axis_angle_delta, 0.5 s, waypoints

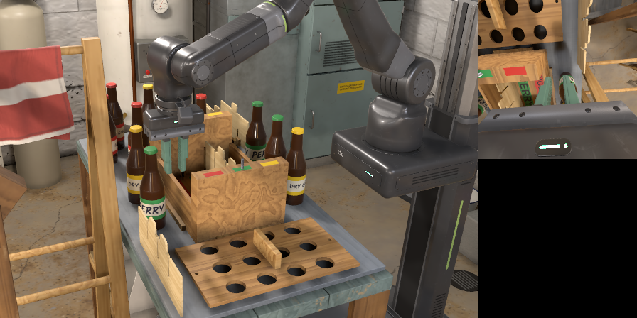R 698 87 198, 0 0 -100, 100 0 0, 19. Base. Camera 1050 1099 741, -39 -81 -44, -90 43 3

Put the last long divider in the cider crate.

position: 6.3 5.3 -4.3; rotation: 0.65 -0.76 -0.08 0.3
base: 0.0 0.0 0.0
